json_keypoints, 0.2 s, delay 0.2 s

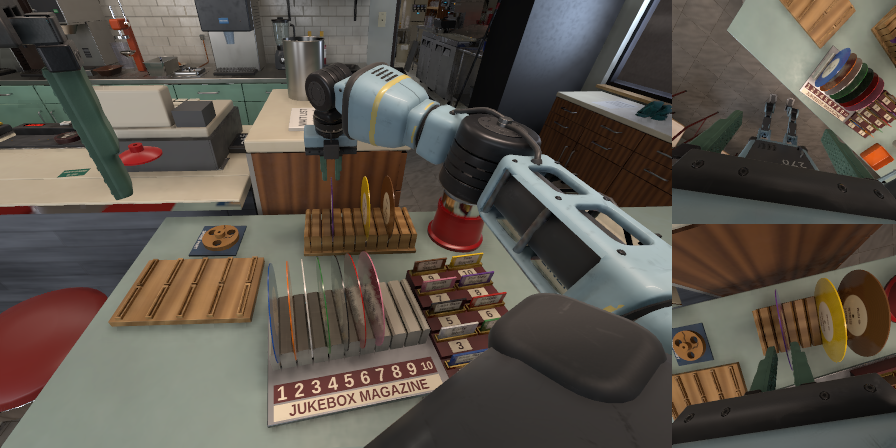R 678 -362 222, 17 -10 -98, -49 -87 1, 20. L 362 48 466, 0 0 -100, 0 -100 0, 110. Base. Head -32 38. Camera 149 -46 554, 67 -42 -62, -53 -85 0
{"right": {"points": [656.8, -350.0, 339.8, 687.2, -345.1, 222.1, 667.8, -379.8, 222.4]}, "left": {"points": [361.7, 48.3, 585.6, 362.0, -16.7, 465.6, 362.0, 113.3, 465.6]}, "base": [0.0, 0.0, 0.000], "head": [-0.560, 0.667]}

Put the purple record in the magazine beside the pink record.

{"right": {"points": [656.2, -350.8, 317.0, 686.7, -346.4, 199.3, 666.8, -380.8, 199.6]}, "left": {"points": [361.8, 48.2, 585.5, 362.1, -16.7, 465.5, 362.1, 113.3, 465.5]}}
